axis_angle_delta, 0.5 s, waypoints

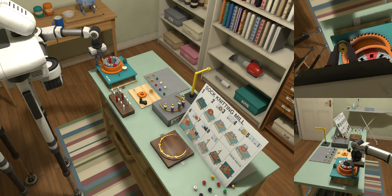R 592 197 101, 0 0 -100, 100 0 0, 23. Base. Camera 179 -1167 1083, 36 62 -69, 86 -50 0

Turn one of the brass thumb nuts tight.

position: 0.0 0.0 -0.1; rotation: 0.00 0.00 -1.00 65.5; gripper: 1.5
